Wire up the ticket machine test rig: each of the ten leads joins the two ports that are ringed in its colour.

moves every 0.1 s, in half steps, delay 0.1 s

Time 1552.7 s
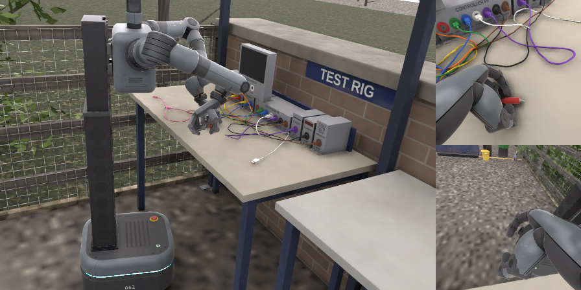C525 R501647585515588455401515496018t517523608i526571609m506544575r487540567e462566560 L505685698493588453407478472007t518471608i525438608m506456575r487460567e470583782

Li500504501
L498508500500500502500t500498500i500504501
Lt500497500i500504501
Lt499501500i500500501
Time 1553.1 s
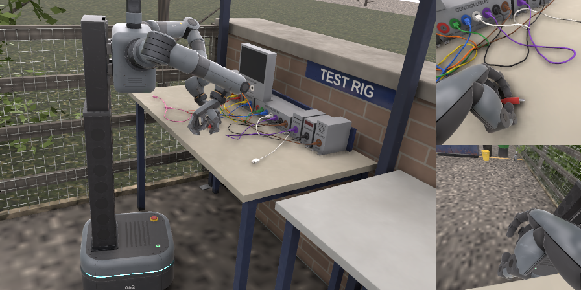C525 R501647585515588455401515496018t517523608i526571609m506544575r487540567e462566560 L505685699493588454407478471002t518468608i525444609m506456575r487460566e471583782

L498506500t500496498i500503498m500500499r500500499
L498498500t501493497i500506497m500500497r500500497
L498486500t501490496i499508496
L498476500t501492497i499506497m500500497r500500497
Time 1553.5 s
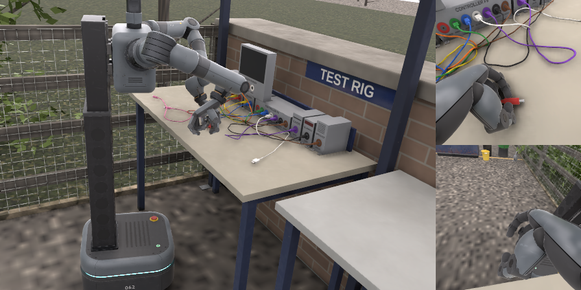C525 R501647585515588455401515496018t517523608i526571609m506544575r487540567e462566560 L505685699493588454407478471000t517467607i525445608m506456574r487460565e471583782

L500474500t501495498i500504498m500500497r500500497
L500476498t501496499i500503499m500500497r500500497
L500478498m500500497r500500497
L500482500i500503498m500500497
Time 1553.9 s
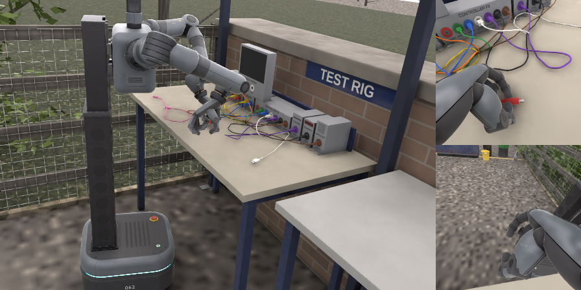C525 R501647585515588455401515496018t517523608i526571609m506544575r487540567e462566560 L505679698493588453407477472000t517467608i525445609m506456569r487460561e469578783

L500488500t501496498m500500497r500499498
hold
L500498500
hold
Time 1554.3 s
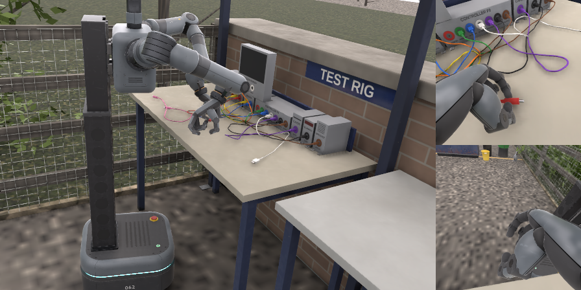C525 R501647585515588455401515496018t517523608i526571609m506544575r487540567e462566560 L505677698493588453407477472000t517467608i525445609m506456566r487459559e469577783

hold
L500484502t501495498i499505498m500499499r500499499
L502468504500496500500m500499498
L509456509500480502500t501494497i499506497r500499499
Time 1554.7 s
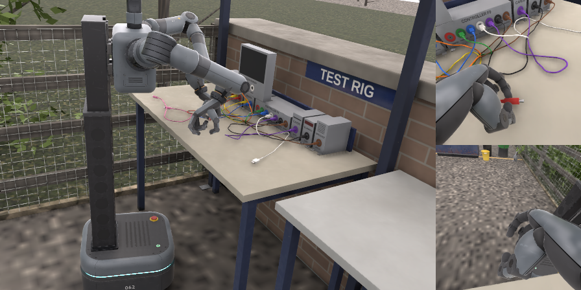C525 R501647585515588455401515496018t517523608i526571609m506544575r487540567e462566560 L505673699493588453407477470000t517467608i525445609m506455565r487458558e468575784

L514454516500464504500r500499499
L523458525497454506500t502493497m500500499e492480503
L529468531497448506500t502492497i499507496e496486502
L533476534497446506500t502491496i499509495e503496494
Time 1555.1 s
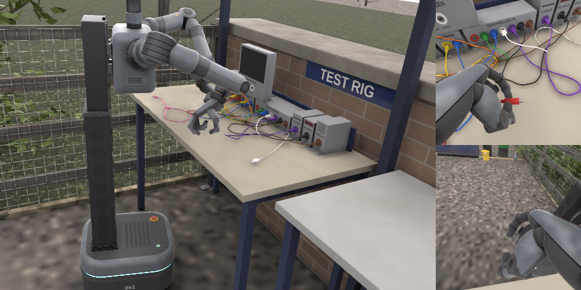C525 R501647585515588455401515496018t517523608i526571609m506544575r487540567e462566560 L510664704506587452423474442000t516467608i525445609m506455564r486457557e466571785

L535482534497446506500t502489495i499510494
L536488536496446504500t502488495
L538490538496446504500t503487494i499511493
L538494538496446504500
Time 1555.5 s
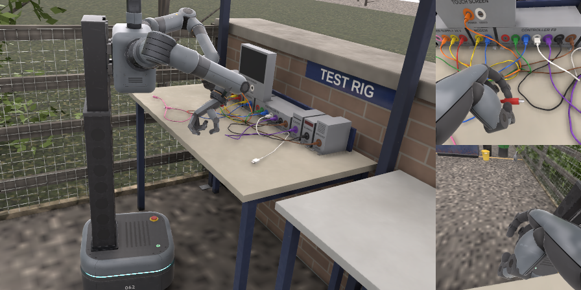C525 R501647585515588455401515496018t517523608i526571609m506544575r487540567e462566560 L519661712523586455454469417000t516466608i525446609m506455564r486457557e467571784

L540496539496448504500
L542500539496448502500
L542500539496448502500
L542502539494448501500
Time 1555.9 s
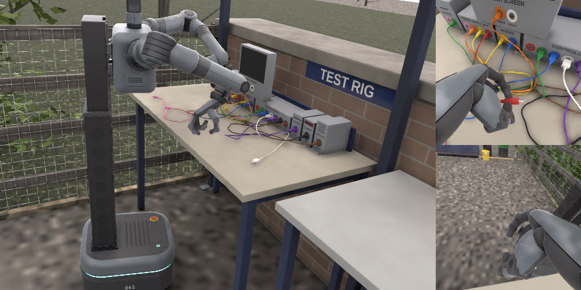C525 R501647585515588455401515496018t517523608i526571609m506544575r487540567e462566560 L528660721537586464491465407000t516466608i525446609m506455564r486457557e469574783

L542506539494446499500e516512486
L542510539494448499500e518514482
L544512539494448499500
L544516537494448499500
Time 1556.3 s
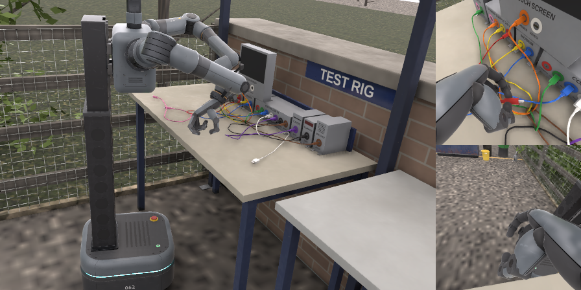C525 R501647585515588455401515496018t517523608i526571609m506544575r487540567e462566560 L537662729548584476523461411000t516466608i525446609m506455564r486457557e472577780

L542520535496448500500
L542526535496448498500
L541532533494452495500
L537538526496462496500
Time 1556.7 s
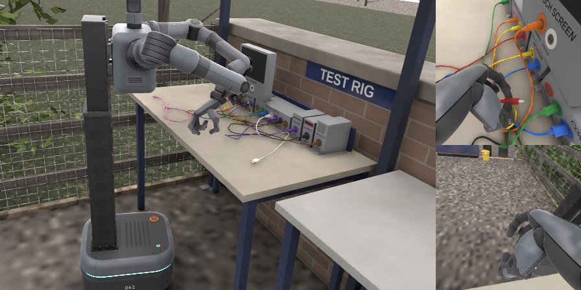C525 R501647585515588455401515496018t517523608i526571609m506544575r487540567e462566560 L548668738556583496559457431000t516466608i525446609m506455564r486457557e477585774

L532540522498472498500
L523534515
L513526507500496500500t503490495i499510493r500500499
L506514505t503491496i499509494
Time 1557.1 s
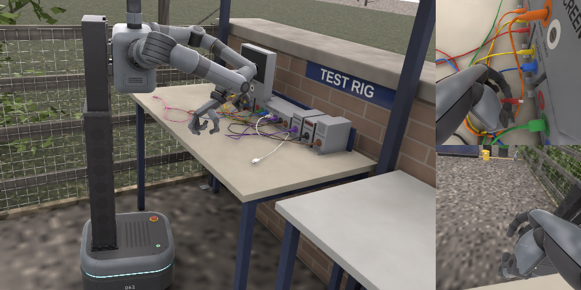C525 R501647585515588455401515496018t517523608i526571609m506544575r487540567e462566560 L553676742556583503567456440000t516466608i525446609m506455564r486457557e480591769

Lt503495498i500506497
hold
hold
hold
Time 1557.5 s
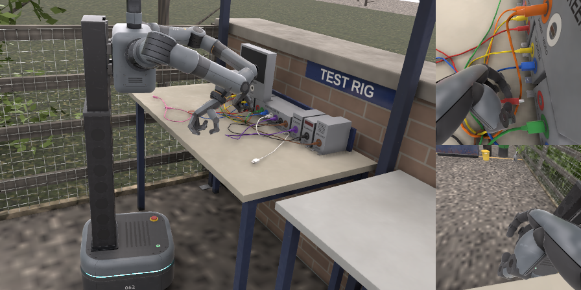C525 R501647585515588455401515496018t517523608i526571609m506544575r487540567e462566560 L554676742556583503567456440000t517467608i525446609m506455564r486457556e480591769

L508500503500502498500
L513500507500504500500
L515500510500504500500
L515500508498504500500
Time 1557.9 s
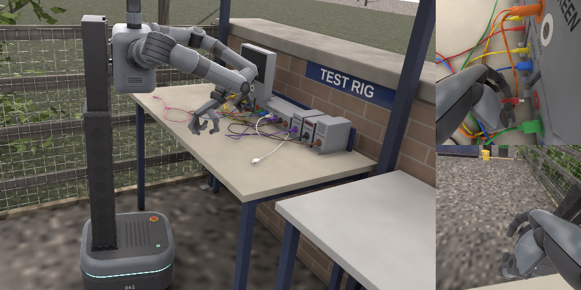C525 R501647585515588455401515496018t517523608i526571609m506544575r487540567e462566560 L556676744556583502566456439000t517467608i525446609m506455564r486457556e480592769

L515500508
L511500507t501494497
L510502505
L508504503
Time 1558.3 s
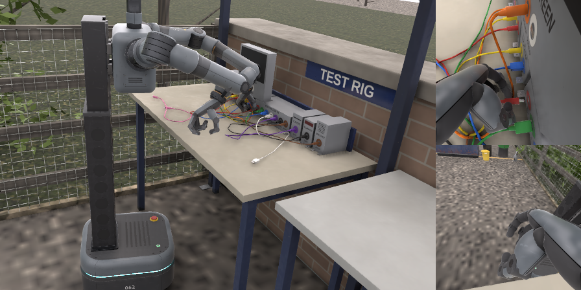C525 R501647585515588455401515496018t517523608i526571609m506544575r487540567e462566560 L559677745556583500565456438000t516467608i525446609m506455564r486457556e480592768

L506504503
L506504503
L504502502
hold
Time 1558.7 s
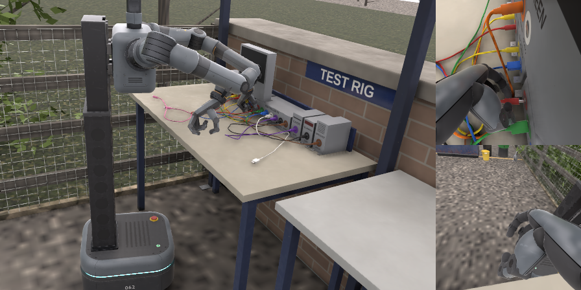C525 R501647585515588455401515496018t517523608i526571609m506544575r487540567e462566560 L560677745556583500565456438000t516467608i525446609m506455564r486457556e481593767

L502496502
L502494500
L502492500
L502492500
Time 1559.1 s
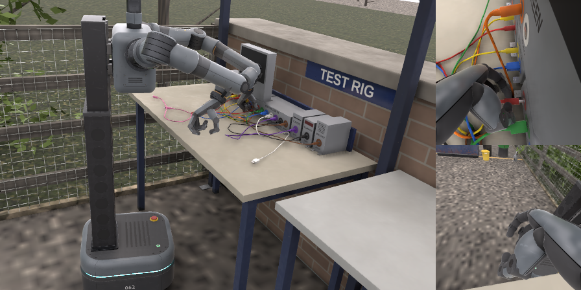C525 R501647585515588455401515496018t517523608i526571609m506544575r487540567e462566560 L560676746556583500565456438000t516467608i525446609m506455564r486457556e481593768

L500496502
L500502504
L502506502
L502506500
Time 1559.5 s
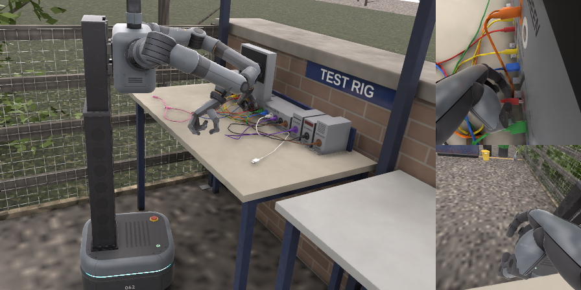C525 R501647585515588455401515496018t517523608i526571609m506544575r487540567e462566560 L560676746557582500565456438000t516467608i525446609m506455564r486457556e481593768

L502504498
L504500498
hold
L504498502t502493497
